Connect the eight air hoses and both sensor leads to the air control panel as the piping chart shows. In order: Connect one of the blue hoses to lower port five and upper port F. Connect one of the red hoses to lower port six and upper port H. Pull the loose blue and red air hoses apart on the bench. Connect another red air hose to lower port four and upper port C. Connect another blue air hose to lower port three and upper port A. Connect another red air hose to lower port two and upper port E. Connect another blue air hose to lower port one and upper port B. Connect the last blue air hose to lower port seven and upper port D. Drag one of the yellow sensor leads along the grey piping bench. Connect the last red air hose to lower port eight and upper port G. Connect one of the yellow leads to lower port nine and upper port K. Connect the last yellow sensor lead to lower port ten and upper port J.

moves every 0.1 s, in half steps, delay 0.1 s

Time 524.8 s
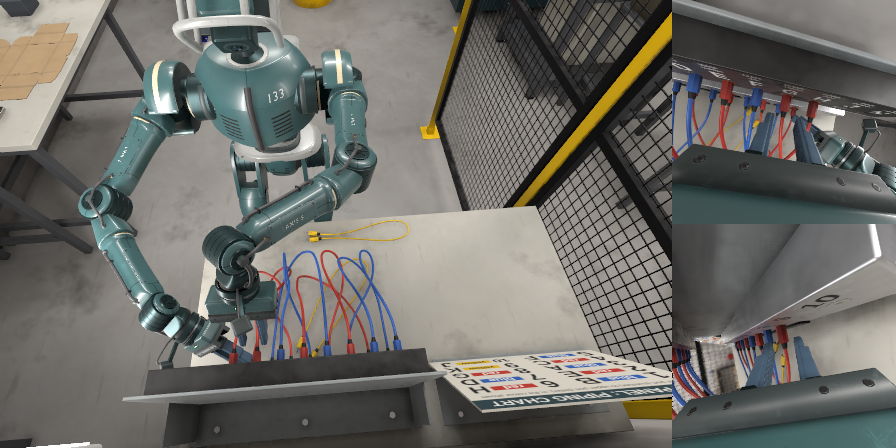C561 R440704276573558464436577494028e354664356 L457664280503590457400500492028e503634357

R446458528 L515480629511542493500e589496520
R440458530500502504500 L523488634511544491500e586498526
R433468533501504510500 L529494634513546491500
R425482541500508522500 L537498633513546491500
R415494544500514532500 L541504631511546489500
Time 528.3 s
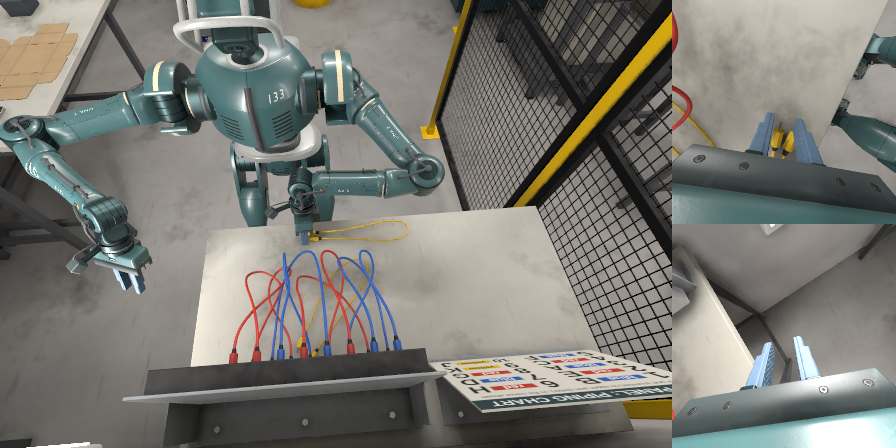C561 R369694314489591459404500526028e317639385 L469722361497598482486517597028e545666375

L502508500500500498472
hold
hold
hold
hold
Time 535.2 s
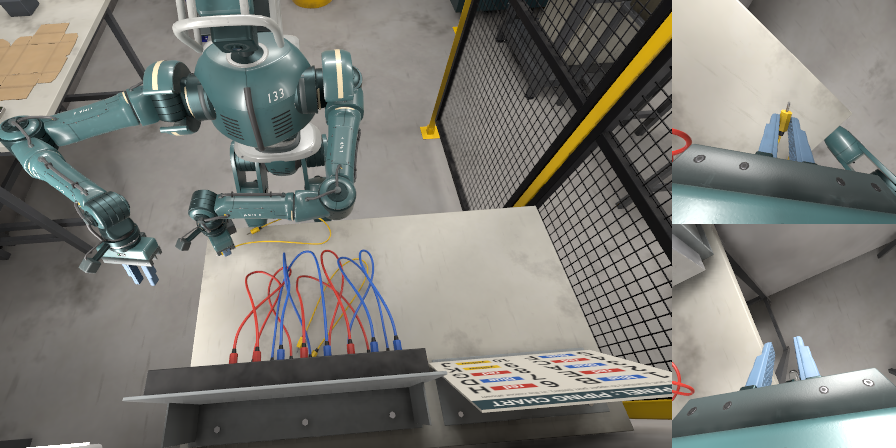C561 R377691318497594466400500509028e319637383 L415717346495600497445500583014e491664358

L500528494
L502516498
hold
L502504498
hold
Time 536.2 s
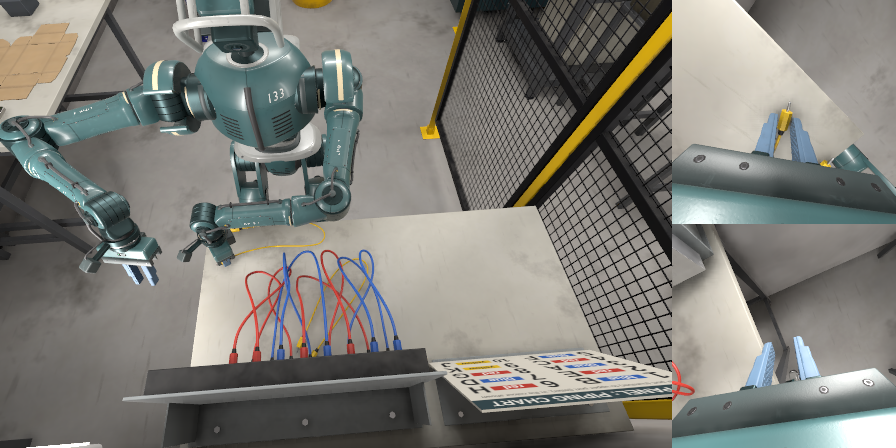C561 R377691318497594466400500509028e319637383 L413723343494600495443500582023e489667359

L500496500
L502476502
L508454507
L527432516498506506500e541464489
R502500500500502500500 L548418529493512512500e575462489
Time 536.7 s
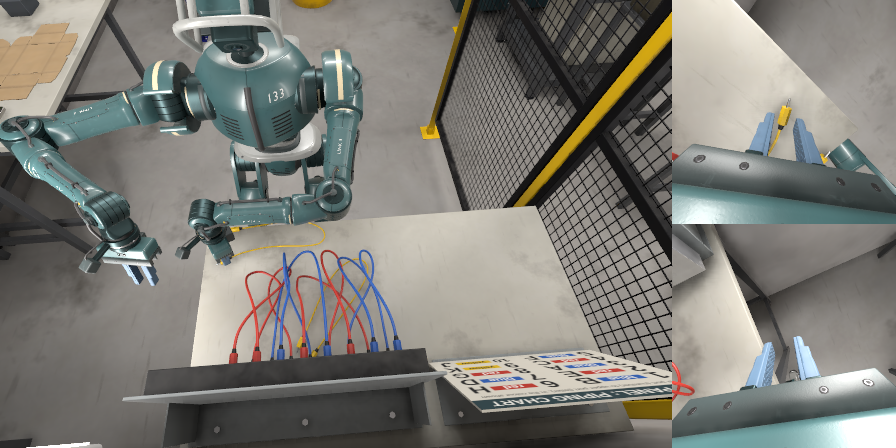C561 R377691318497594466400500509028e319637383 L414719344494600495443500582028e490665358

R514500507500508500500 L567412539491516515500e594470497
R527500518500514500500 L575414545491520515500
R550504536498528500500 L577416548491522517500
R573510551498540502500 L579416550491522517500
R588522560498550502500 L579416550493520520500
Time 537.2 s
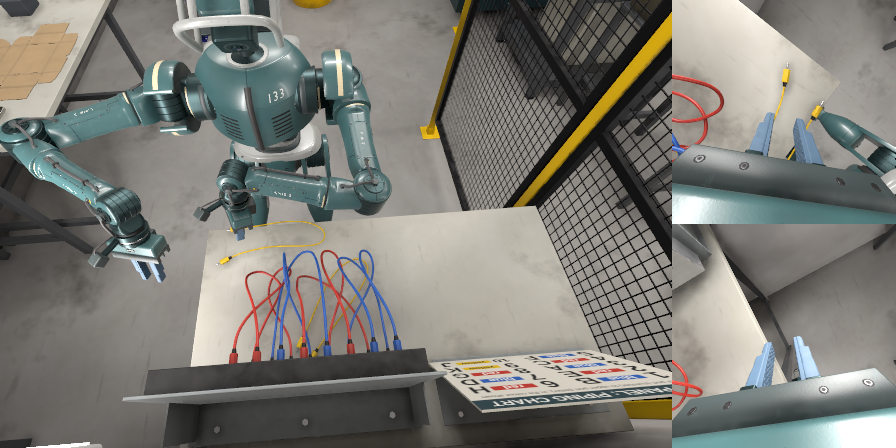C561 R383692321494594466402501520028e322636379 L430697354480597490456500590028e513657358

R592534563496556502500e592490416 L579416550493520520500
R588552562496558502500e602500417 L577416550495520518500
R580564558496556502500 L577416550495522518500
R571570551498552502500 L571420547495520518500
R563566545498546502500 L563430541497518516500
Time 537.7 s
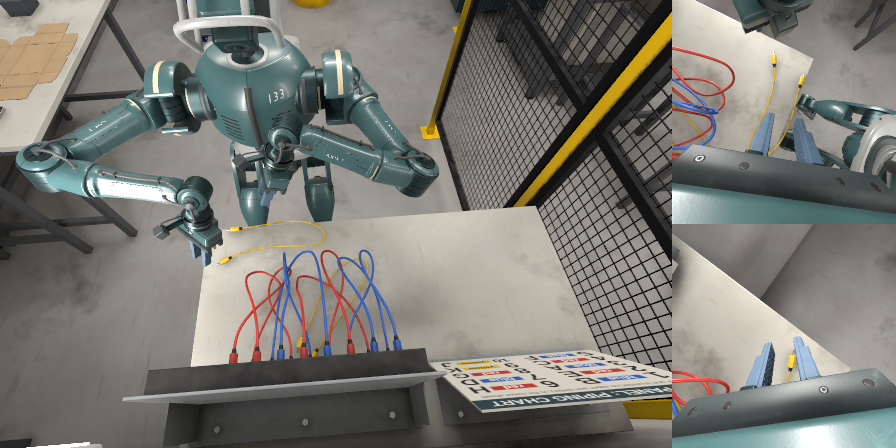C561 R405702337476592470422500563028e345636359 L449674367461591489473500596028e539653369

R546548533498534502500 L544450531499512512500e557488546
R529530522500522500500 L527468520499508508500
R513516511500512500500 L513482511500506504500
R506510504500506500500 L508490505
R504504502
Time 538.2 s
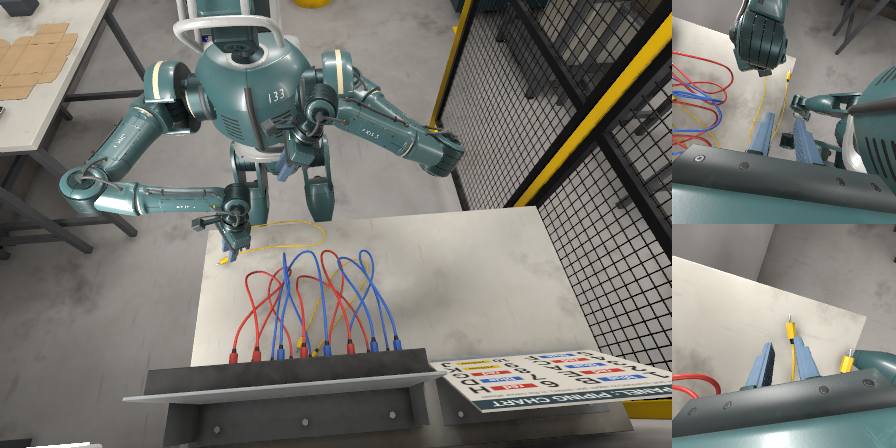C561 R416713345467591477442500582028e361644351 L460662375451587491483500599028e552650379

hold
R500500500
hold
R498502500500502500500
R490510503500506500500
R480520505500510500500
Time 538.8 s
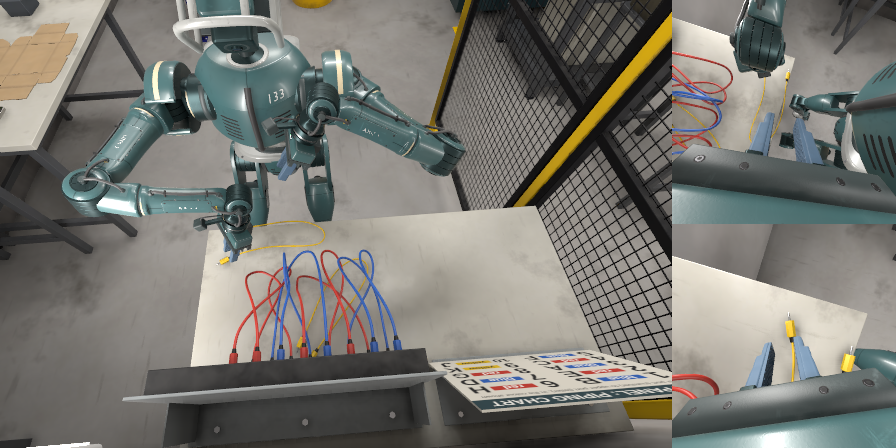C561 R417714345466591477443500582028e362645351 L460662375451587492483500599028e552650379

R476528502500510500500
R480532501500508500500
R484530497
R488526495e496504502
Re496498500
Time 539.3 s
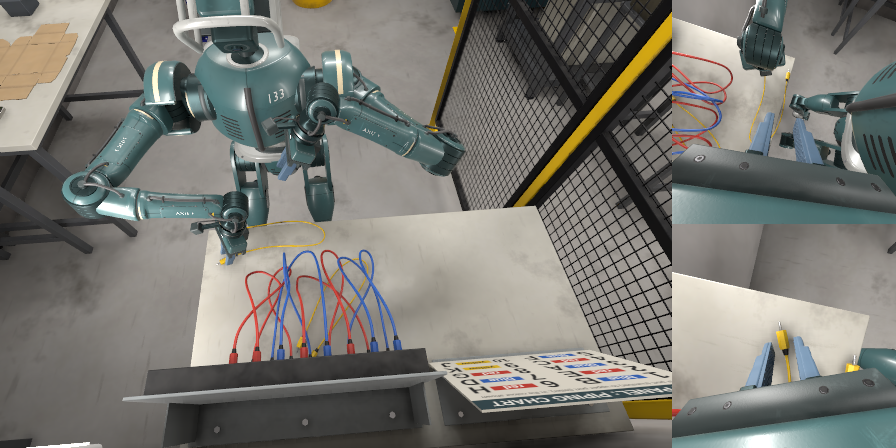C561 R412721346465591479449500586028e359649352 L460662375451587492483500599028e552650379

R498504498
hold
hold
R500500500500500500472
hold
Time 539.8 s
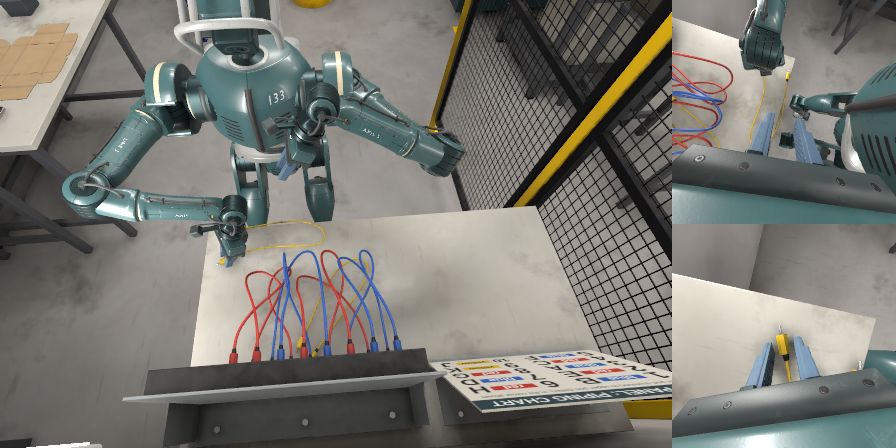C561 R411723345465591479449500586028e358648352 L460662375451587492483500599028e552650379

hold
hold
hold
hold
R500476500
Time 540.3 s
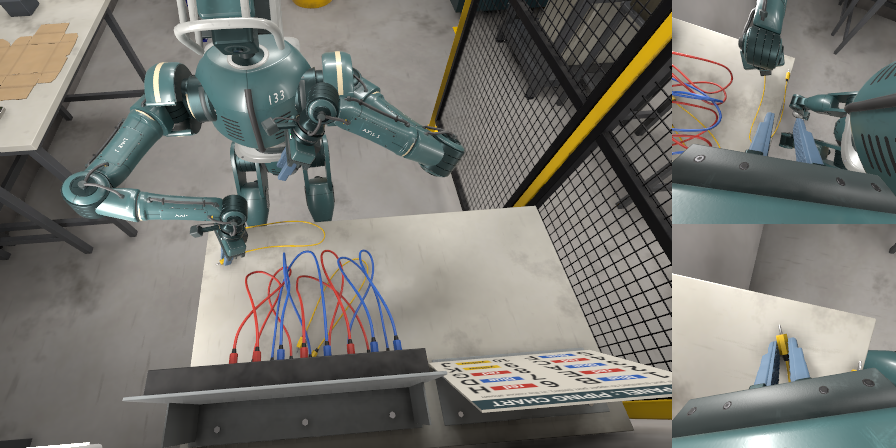C561 R411723345465591479449500586014e358648352 L460662375451587492483500599028e552650379

R502450498502498500500
R505420492513494509500
R509400487529488520500e528432496 L498502500
R514388479540484527500e562404496 L488516499
R518390475544482531500e580396502 L472532498
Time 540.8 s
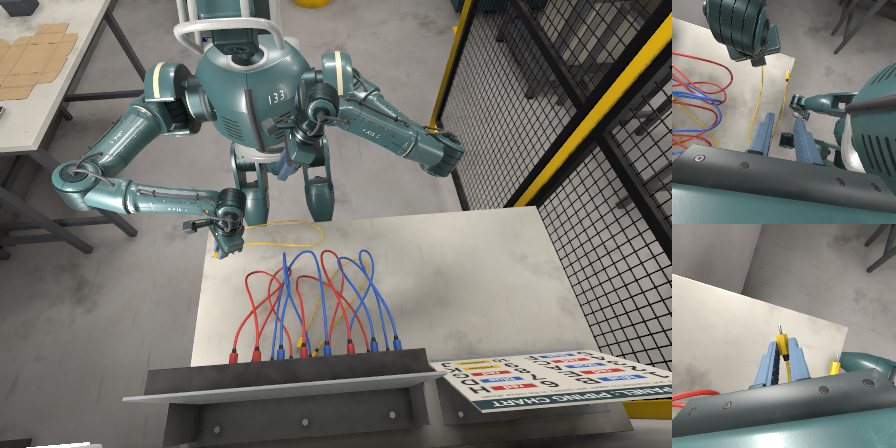C561 R412705343458590489445484582014e360640352 L460662375451587492483500599028e552650379

R520422471536486527500e582424504 L440544496500500502500
R522458469525490520500e572458503 L412546494
R516484475515494511500e552478502 L390542494
R509494485508496507500e532486502 L382540494
R503498492e516488503 L392558494500500502500
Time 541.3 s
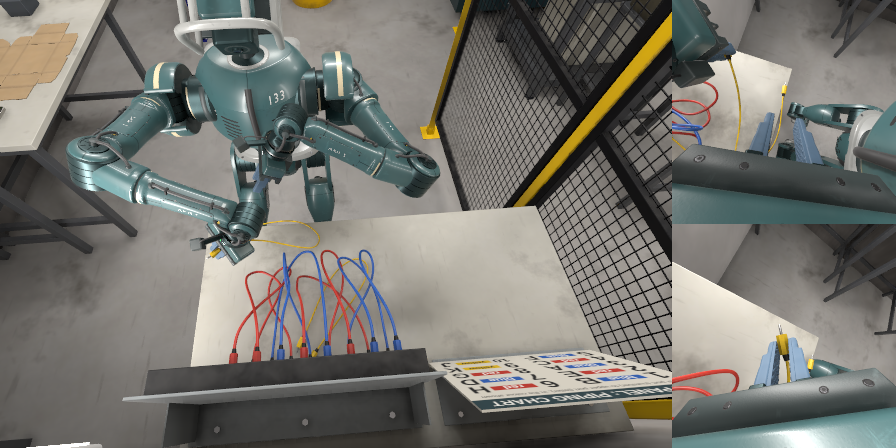C561 R417690337442581507443454568014e378623353 L440673373451587492483500599028e537654367

Re510488505 L412582494
L440604494
R502500500 L462614495
L476614498
L482606499
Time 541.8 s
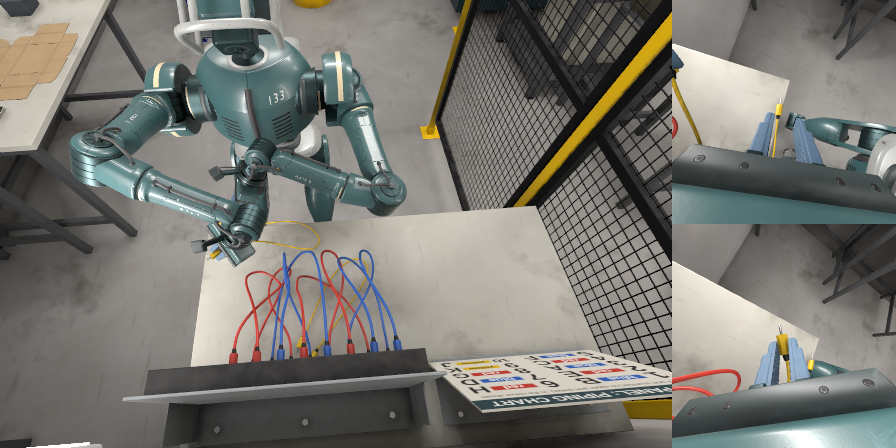C561 R417690336441581506443453568014e381621353 L422698372451587492484500599028e520665362

L488578497
L492550497
L496526500
L498514500
hold
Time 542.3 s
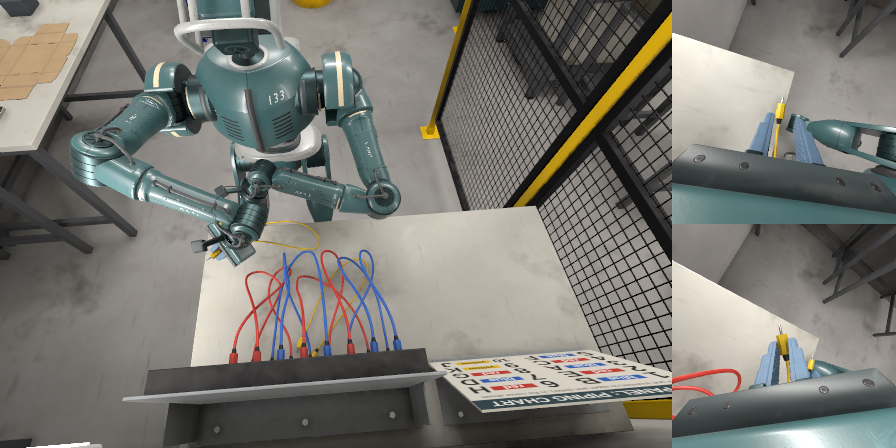C561 R417690336441581506443454568014e381621353 L420714372451587491484500599028e519676365

L500502500
L500500500
hold
L500502500
L498512498502496500500
L496526494502492500500
L490532493502492502500
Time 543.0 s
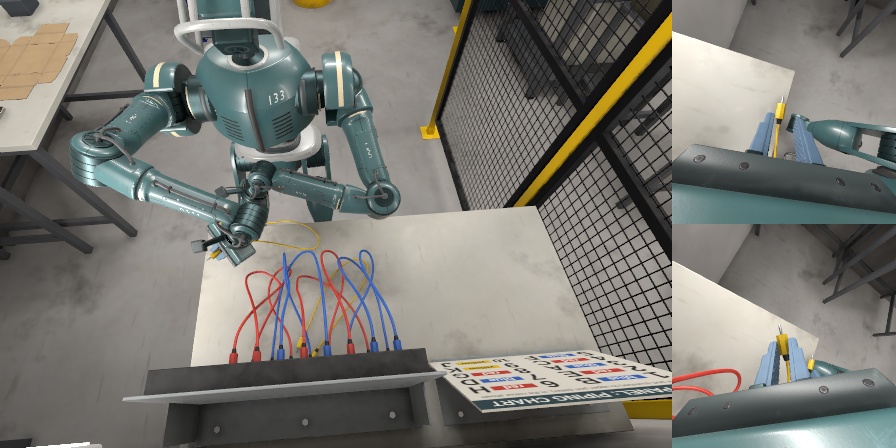C561 R417690336441581506443454568014e381621353 L420715371451587491483500598028e519677365

L488532495
L486528497500498500500
L486524497
L492514497
hold
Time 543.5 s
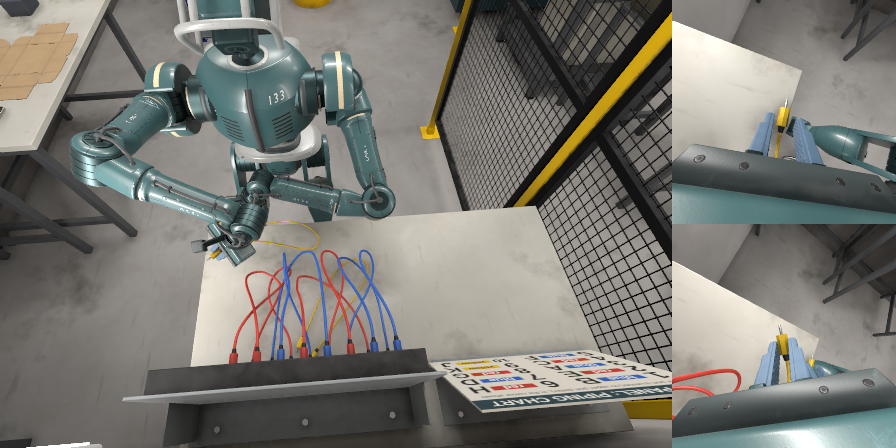C561 R417690336441581506443454568014e381621353 L417723370451586490479499598028e517682367

hold
L500500500500500500472
hold
hold
hold
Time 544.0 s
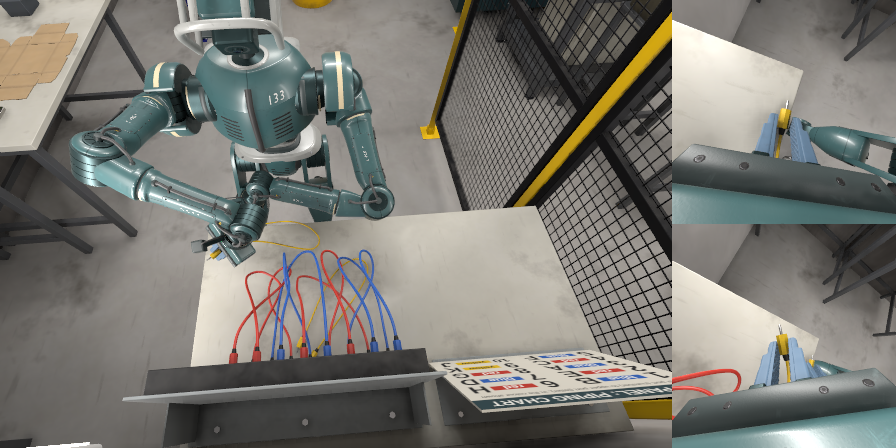C561 R417690336441581506443454568014e381621353 L417724370451586490479499598015e517682367

hold
hold
R497472492491492491500
R493440481481484483500
R490406471472476472500
R487392463466470464500 L500498502
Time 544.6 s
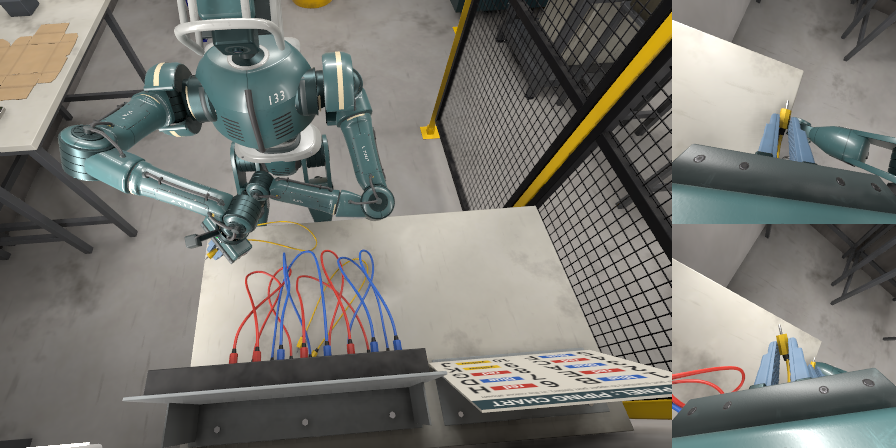C561 R416684334446584498437462567014e376616355 L417724370451586490479499598014e517682367

R474392446463466453500e374460559 L500490500
R459408429463462449500e355494564 L500478498
R444438412468462448500e351536562 L501450488502494500500
R435472401472464446500e362572556 L502424474504486500500
R433508401476464442500e374598555 L502406448508470503500
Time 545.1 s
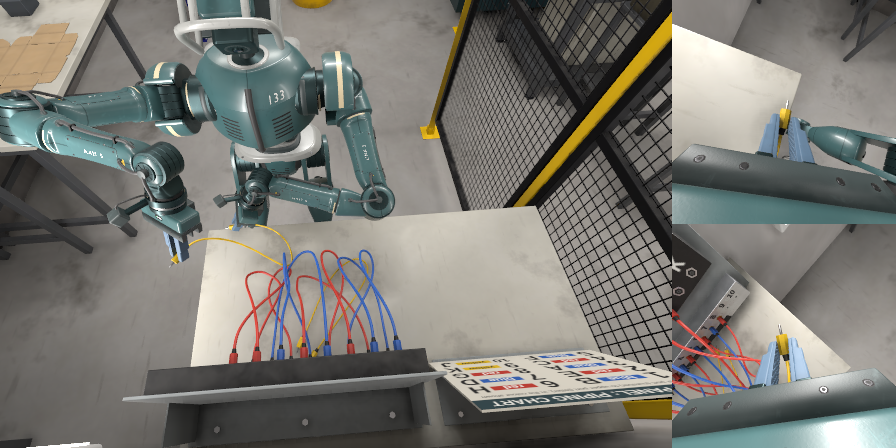C561 R408660318491591460413512548014e344612370 L417718369451586489477499597014e517680365

R438536409478462440500e394608557 L501400426512456505500
R455572431480462438500e418610552 L502400412516450507500
R473598452484464439500e443608542 L504400410516450507500
R486610473490468443500e466596528 L504404414511452509500
R491610483496472450500 L504410420509454509500
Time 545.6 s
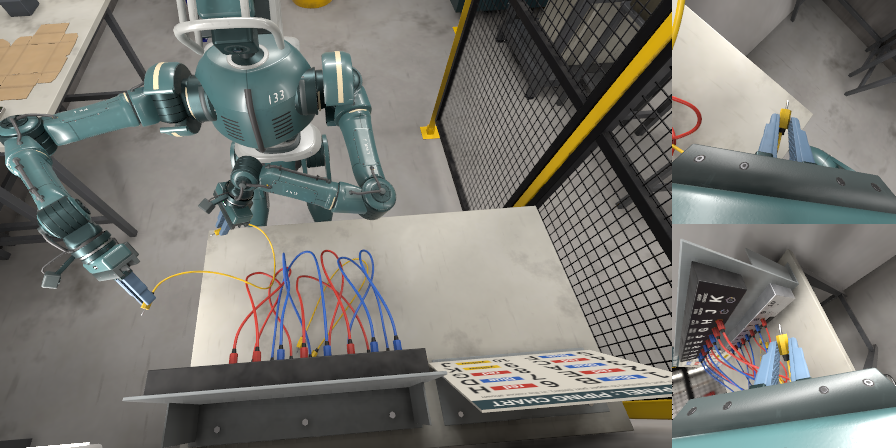C561 R395672298551571452424563512014e319638383 L418692350453586480444488582014e514667360

R499610482499474452500 L504412416509452511500
R508610474501474454500 L503414406509450511500
R527592456498480466500 L504422390509448513500
R550564439e569580437 L504434380507446515500
R574538441 L505450374505446516500e470462494
